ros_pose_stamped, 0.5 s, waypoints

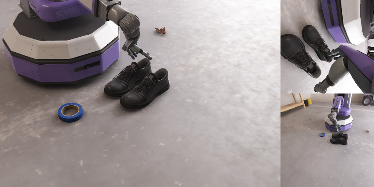R 500 190 217, 25 56 -79, -90 -17 -40, 93, tips 15 -10 122, 21 103 119, 4 105 123, -12 106 120, -29 102 98. Camera 1716 -549 1109, -68 41 -61, 52 86 0
pose: {position: {x: 0.4998, y: 0.1895, z: 0.2171}, orientation: {x: -0.760, y: 0.563, z: 0.072, w: 0.317}}
gripper: {position: 0.0931}
thumb: {thumb_x: 0.0149, thumb_y: -0.0103, thumb_z: 0.1220}
index: {index_x: 0.0212, index_y: 0.1031, index_z: 0.1192}
middle: {middle_x: 0.0035, middle_y: 0.1050, middle_z: 0.1231}
ring: {ring_x: -0.0125, ring_y: 0.1059, ring_z: 0.1195}
little: {little_x: -0.0286, little_y: 0.1017, little_z: 0.0983}

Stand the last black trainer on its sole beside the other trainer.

pose: {position: {x: 0.4862, y: 0.1829, z: 0.2467}, orientation: {x: -0.758, y: 0.553, z: 0.058, w: 0.342}}
thumb: {thumb_x: 0.0150, thumb_y: -0.0102, thumb_z: 0.1221}
index: {index_x: 0.0212, index_y: 0.1027, index_z: 0.1191}
middle: {middle_x: 0.0036, middle_y: 0.1052, middle_z: 0.1231}
ring: {ring_x: -0.0123, ring_y: 0.1051, ring_z: 0.1196}
little: {little_x: -0.0287, little_y: 0.1014, little_z: 0.0986}
